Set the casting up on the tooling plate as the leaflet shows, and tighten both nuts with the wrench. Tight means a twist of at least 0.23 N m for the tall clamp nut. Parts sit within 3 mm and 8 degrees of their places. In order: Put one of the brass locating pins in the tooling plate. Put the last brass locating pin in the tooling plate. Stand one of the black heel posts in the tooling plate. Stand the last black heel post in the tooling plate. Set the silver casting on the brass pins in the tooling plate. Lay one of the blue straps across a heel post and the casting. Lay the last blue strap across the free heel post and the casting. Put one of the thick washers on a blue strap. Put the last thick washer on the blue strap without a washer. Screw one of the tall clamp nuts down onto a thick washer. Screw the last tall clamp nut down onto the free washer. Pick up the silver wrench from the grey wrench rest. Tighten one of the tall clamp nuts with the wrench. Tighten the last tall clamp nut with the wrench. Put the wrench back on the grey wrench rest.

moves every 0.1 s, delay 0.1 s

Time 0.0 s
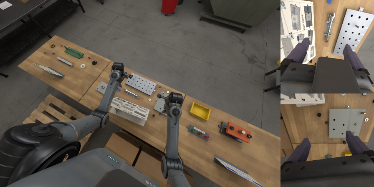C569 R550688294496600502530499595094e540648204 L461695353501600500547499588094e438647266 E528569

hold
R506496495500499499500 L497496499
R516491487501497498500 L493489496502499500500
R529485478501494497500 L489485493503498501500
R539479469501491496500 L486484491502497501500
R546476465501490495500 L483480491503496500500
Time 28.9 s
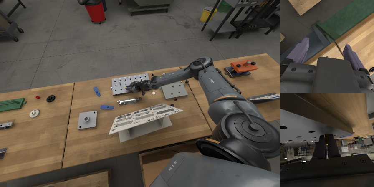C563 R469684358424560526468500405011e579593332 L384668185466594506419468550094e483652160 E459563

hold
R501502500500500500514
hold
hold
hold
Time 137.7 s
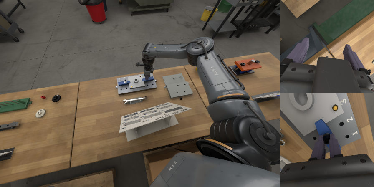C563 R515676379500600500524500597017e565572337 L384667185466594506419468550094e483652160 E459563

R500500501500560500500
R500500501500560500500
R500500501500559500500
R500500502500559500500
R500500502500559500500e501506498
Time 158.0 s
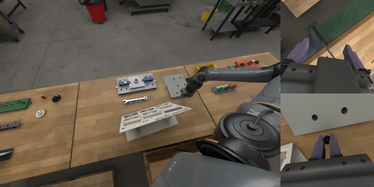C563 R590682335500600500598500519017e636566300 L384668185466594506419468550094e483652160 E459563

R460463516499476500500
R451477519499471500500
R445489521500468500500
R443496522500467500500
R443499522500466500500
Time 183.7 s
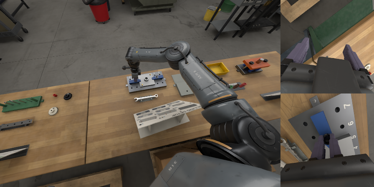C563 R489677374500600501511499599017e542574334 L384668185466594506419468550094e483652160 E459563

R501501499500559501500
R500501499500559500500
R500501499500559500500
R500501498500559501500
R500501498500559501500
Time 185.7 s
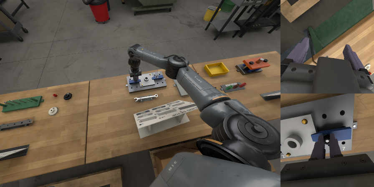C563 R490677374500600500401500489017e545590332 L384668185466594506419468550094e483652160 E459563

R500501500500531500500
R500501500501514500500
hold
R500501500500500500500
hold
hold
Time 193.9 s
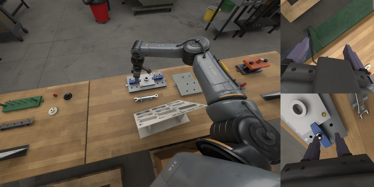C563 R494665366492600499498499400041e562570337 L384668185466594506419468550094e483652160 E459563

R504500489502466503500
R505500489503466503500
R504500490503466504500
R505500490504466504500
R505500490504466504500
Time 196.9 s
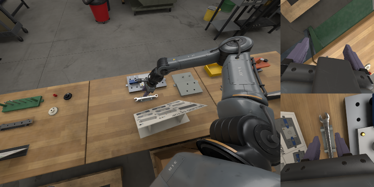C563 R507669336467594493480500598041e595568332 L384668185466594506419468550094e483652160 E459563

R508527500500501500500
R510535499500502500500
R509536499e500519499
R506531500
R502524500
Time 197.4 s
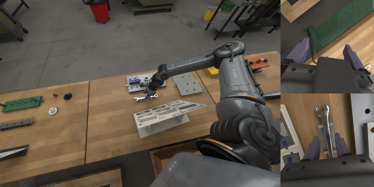C563 R511685336467594493481500598041e594576332 L384668185466594506419468550094e483652160 E459563

R499517500
R500513500
R501507500
R500502500
hold
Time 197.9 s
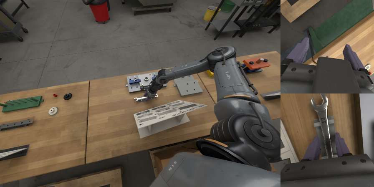C563 R512692336467594493481500598041e592578332 L384668185466594506419468550094e483652160 E459563

R500500500500500500467
R500500500
hold
hold
hold
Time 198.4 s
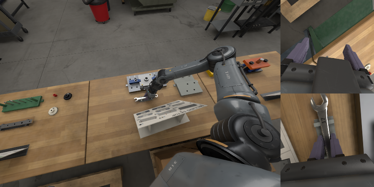C563 R511692336467594493481500598018e592579332 L384668185466594506419468550094e483652160 E459563

hold
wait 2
R500486501500501500500
R502471502500502500500
R508458507501508498500
R516454512501514497500
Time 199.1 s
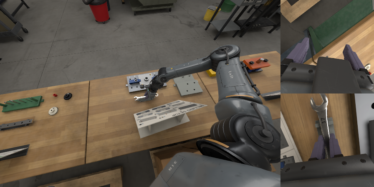C563 R512686336467594494483500599017e595576332 L384668185466594506419468550094e483652160 E459563

R524464518501522496500
R531479523501529495500
R533491525502532495500
R533497526503532497500
R534500525504532498500
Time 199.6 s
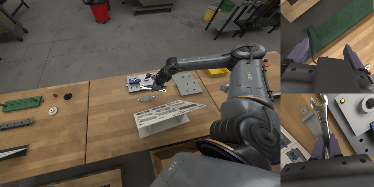C563 R525670347475596510528497596017e608571326 L384668185466594506419468550094e483652160 E459563

R534500525505531499500
R533499525506531501500
R532500525506530502500
R528502521505526502500
R521505516505520503500
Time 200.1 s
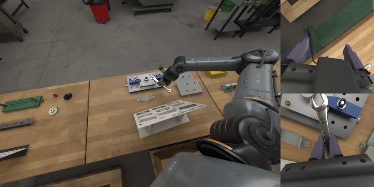C563 R544670360487594531577490563017e617572320 L384668185466594506419468550094e483652160 E459563

R512509509503511502500
R504512503
R499508500
R499503499
R500500500
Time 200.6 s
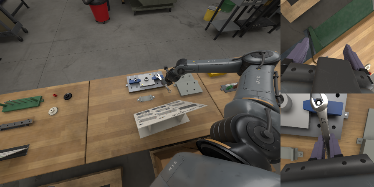C563 R550675365491593537588490546017e618573319 L384668185466594506419468550094e483652160 E459563

hold
hold
R500501500
R500503501e497497503
R500504501
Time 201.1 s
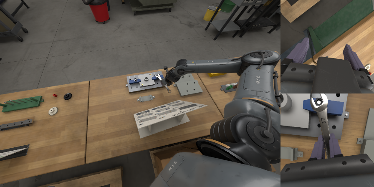C563 R550675365491593536588490546017e618573319 L384668185466594506419468550094e483652160 E459563

R500503501501500500500
hold
R502502500
R503502501
hold
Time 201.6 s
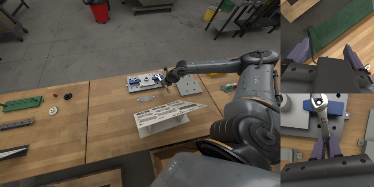C563 R550676365490592538588490547017e618572319 L384668185466594506419468550094e483652160 E459563

R503502501497500500500
R502502500495500502500
R501503500495501503500
R501504499495501503500
R500500500500500500500
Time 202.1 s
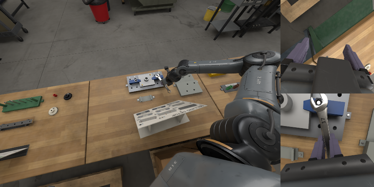C563 R550677366484593534588498548017e620572317 L384668185466594506419468550094e483652160 E459563

hold
hold
hold
R500499500
hold
hold
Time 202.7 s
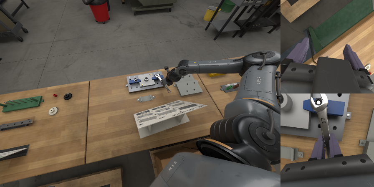C563 R550677366486593535588495548017e619572318 L384668185466594506419468550094e483652160 E459563

R500500500501500498500
R501500499502501496500
R502499500502500496500
R503500501501498498500
R502500501500500499500
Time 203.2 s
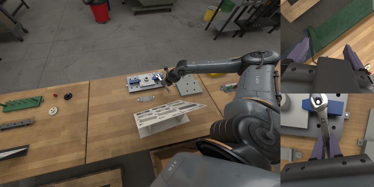C563 R551677366490592537587490548017e618572319 L384668185466594506419468550094e483652160 E459563

R499500499499504500500
R497501499
R500501500499500501500
R502501500498498501500
hold
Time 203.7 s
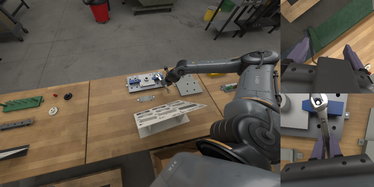C563 R550676366489593536588492547017e618572319 L384668185466594506419468550094e483652160 E459563

hold
hold
R500500500
R499494500
R495489500499500500500
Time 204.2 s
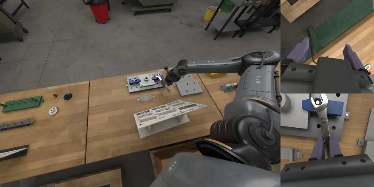C563 R551676366490593535588492547017e619572319 L384668185466594506419468550094e483652160 E459563

R485490501498500503500
R477496502496500504500
R477499502497500503500
R482499501498500503500
R491500501
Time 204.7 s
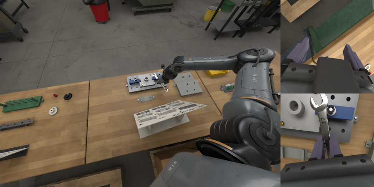C563 R541673366485594531588498547017e614572322 L384668185466594506419468550094e483652160 E459563

hold
R500499500
hold
R502500500
R512501498504500496500
R523502496507500492500
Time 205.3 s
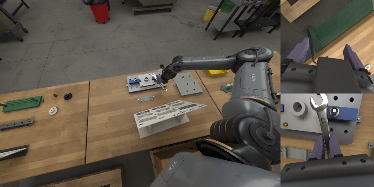C563 R541673366485594531588499547017e614572322 L384668185466594506419468550094e483652160 E459563

R522504496507500492500
R516506497505500494500
R509504499
R503501499
hold
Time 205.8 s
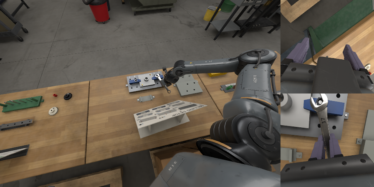C563 R550675365494592539587485546017e616573321 L384668185466594506419468550094e483652160 E459563

hold
hold
R500502501501500500500
R500504501
R500503500
R500502500
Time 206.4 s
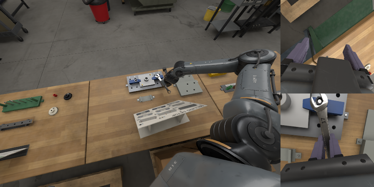C563 R550677365494591540587485546017e616573321 L384668185466594506419468550094e483652160 E459563

R501502501
R502501502
R502499502499501501500
R501499502498501502500
R501499501497500503500
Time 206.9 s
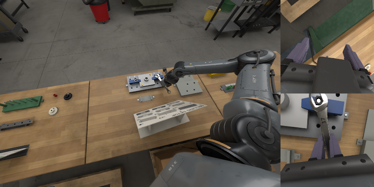C563 R550677365494592540588486546017e616573321 L384668185466594506419468550094e483652160 E459563

R501498501497500504500
hold
hold
R501499501500501500500
hold
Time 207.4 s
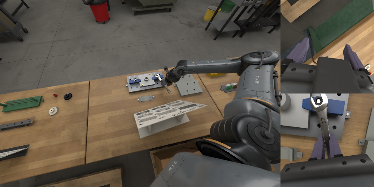C563 R550677365490593536588492547017e618573319 L384668185466594506419468550094e483652160 E459563

hold
R501500501
R500500500499501502500
R500501500497501503500
R500502500497501503500
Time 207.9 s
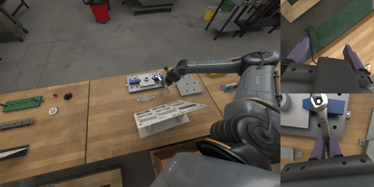C563 R550677365487593534588495547017e619573319 L384668185466594506419468550094e483652160 E459563

R500502500497501503500
R500502500
R500502500499500501500
hold
hold
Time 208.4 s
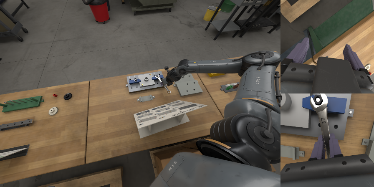C563 R550678365484594530588500547017e619573318 L384668185466594506419468550094e483652160 E459563

hold
R497500498500505500500
R493500496500510500500
R491499496500512500500
R490499496500513500500
R488500497500515500500e481498514
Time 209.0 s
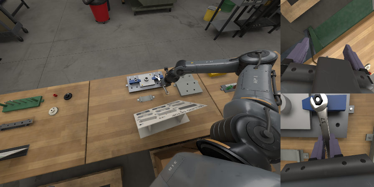C563 R548678364488594532594500535017e616573320 L384668185466594506419468550094e483652160 E459563

R487500497500516500500
R486500498500517500500
R485500498500518500500
R485500499500518500500
R485500500500518500500
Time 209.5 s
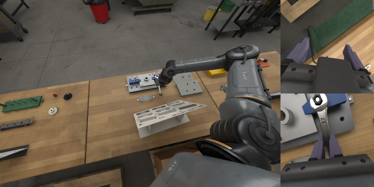C563 R541678362499594534600500504017e604573328 L384668185466594506419468550094e483652160 E459563

R485500501500518500500
R485501502500518500500
R486501503500517500500
R487501504501516501500
R488501504501514501500
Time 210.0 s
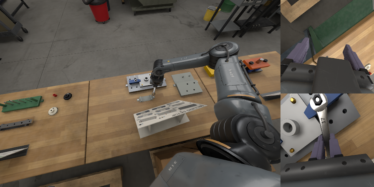C563 R533678363511594532595499469017e587575334 L385668185466594506419468550094e483652160 E459563

R490500504500512501500
R493500503500508501500
hold
hold
hold
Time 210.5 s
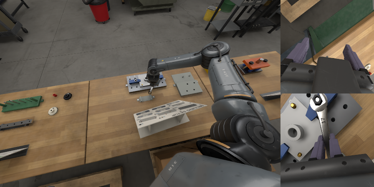C563 R530678364515594531591500458017e582575335 L385668185466594506419468550094e483652160 E459563

R498500501500500501500
R500499500500498501500
R500494500
R498486500500498500500
R492480498500494499500e499489501
R482478495500488498500e492489502
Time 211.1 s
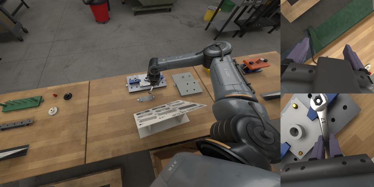C563 R530675363514594531591500460017e584574335 L385668185466594506419468550094e483652160 E459563

R468484490500480496500e479493504
R455492486501472494500e467496506
R448497484501468494500e461497504
R450500484502469493500e460499503
R459505487502474494500e465501501
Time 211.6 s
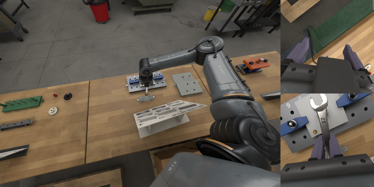C563 R511669358507593537600492501017e571571337 L384668185466594506419468550094e483652160 E459563

R470511491502480496500e474503499
R484514495501489498500e484506498
R495515498
R500509500
hold
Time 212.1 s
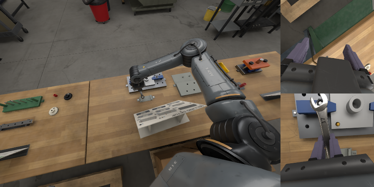C563 R497675353502592540594485531017e558574337 L384668185466594506419468550094e483652160 E459563

hold
hold
hold
R500502501
R500504501
R500505500
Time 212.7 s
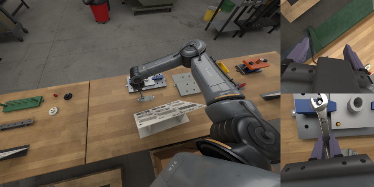C563 R497676353501592540594485531017e558574337 L384668185466594506419468550094e483652160 E459563

R500504500
R501502501
R502501501
R503500501499500501500
R503500501498500502500
